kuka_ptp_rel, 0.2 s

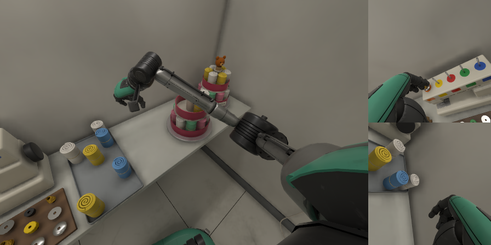R joints 60 24 -47 97 41 -75 -16, 593 -43 166, 34 -21 -92, 52 85 -1, 37, tips 15 11 125, 15 83 126, 6 43 74, -10 41 66, -21 39 60. L joints 113 105 -71 133 79 -97 54, 352 418 340, 1 0 -100, -86 -51 -1, 96, tips 15 12 123, 21 -106 124, 4 -106 125, -13 -107 122, -28 -104 102. Torso joints 239. Base. Head -24 39. Camera 134 -35 512, 62 -32 -72, -40 -91 5

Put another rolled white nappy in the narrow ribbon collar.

R: PTP_REL {A1 1.14, A2 -5.45, A3 -4.07, A4 -4.93, A5 -3.19, A6 4.35, A7 -3.27}
R: GRIP(36.9)
